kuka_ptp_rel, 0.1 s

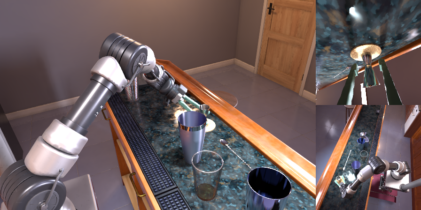R joints -22 49 24 87 -81 68 126, 668 229 43, 59 -48 -64, 64 77 0, 65. Torso joints 331. Camera 199 -488 627, 30 80 -52, 92 -39 -7

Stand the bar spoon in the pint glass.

PTP_REL {A1 0.00, A2 -0.71, A3 0.15, A4 0.05, A5 0.51, A6 0.26, A7 -0.60}
